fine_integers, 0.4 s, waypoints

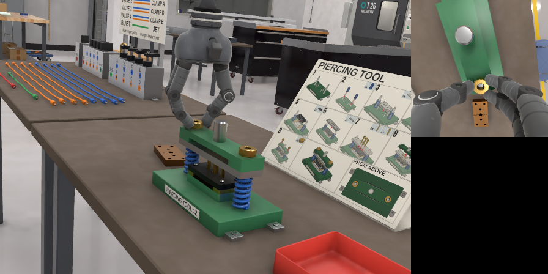R 790 -175 150, 1 1 -100, -98 18 -1, 17, tips 0 -21 176, 15 19 177, -15 19 177. Base. Camera 427 -1002 360, 41 87 -27, 91 -40 10
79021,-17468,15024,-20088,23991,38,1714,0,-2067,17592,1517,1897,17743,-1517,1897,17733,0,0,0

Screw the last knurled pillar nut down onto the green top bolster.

78811,-17539,15065,-9144,29990,81,260,0,-1326,17333,1517,1478,17555,-1517,1472,17626,24,30,1
